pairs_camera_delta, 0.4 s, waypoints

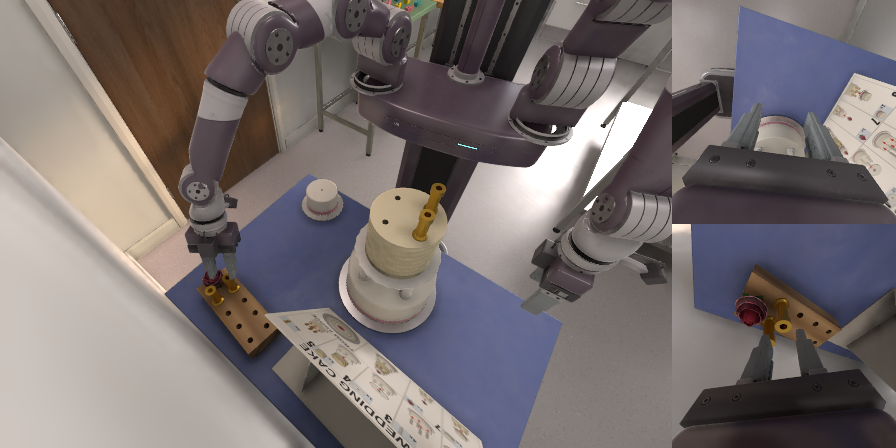R -257 108 699, -2 83 56, 100 1 1, 34. L 361 121 553, -1 60 80, -55 66 -51, 60. Base. Camera 765, 0 -60 -80

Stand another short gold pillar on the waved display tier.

R: position x=+1 y=+23 z=+33 rotation rx=+0.2 ry=-0.2 rz=-0.5 | L: position x=+0 y=+0 z=+0 | base forward=+0 left=+0 turn_left=+0.0
